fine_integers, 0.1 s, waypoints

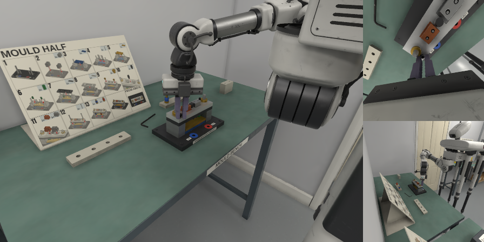R 547 -13 99, 0 0 -100, -59 -81 0, 9. Base. Camera 137 403 418, 60 -62 -51, -70 -71 4
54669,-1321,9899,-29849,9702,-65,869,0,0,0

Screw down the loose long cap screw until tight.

54701,-1254,9906,-29588,10459,-60,1869,11,-41,3
